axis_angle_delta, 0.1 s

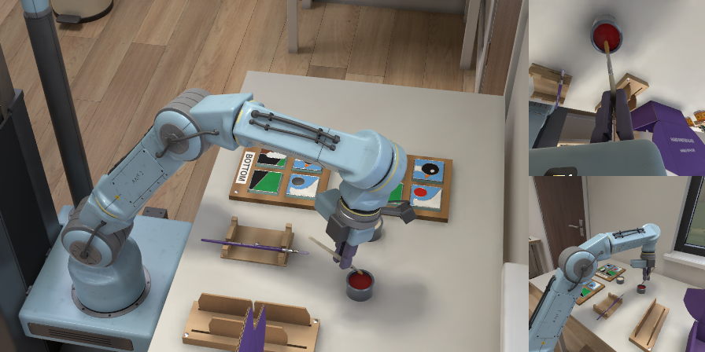R 567 -151 111, -16 -17 -97, 71 -71 0, 6. Camera 672 -1070 1193, -17 70 -70, 98 21 -3

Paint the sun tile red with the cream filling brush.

position: 0.0 0.0 0.0; gripper: 0.0
